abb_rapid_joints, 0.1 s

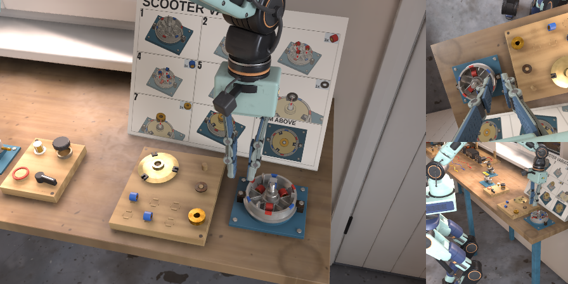R joints 17 39 4 88 -10 62 -29, 523 -155 862, -16 -7 -98, -36 93 -1, 21. Torso joints 288. Camera 86 -389 1415, 59 40 -71, 55 -84 -1
MoveAbsJ [16.8,39.3,3.9,87.5,-9.7,61.7,-29.1], vmax, fine, tool0;
g_MoveTo 20.8;
Set_torso [287.5];

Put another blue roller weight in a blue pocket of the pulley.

MoveAbsJ [15.7,31.9,5.0,101.1,-8.4,53.8,-26.8], vmax, fine, tool0;
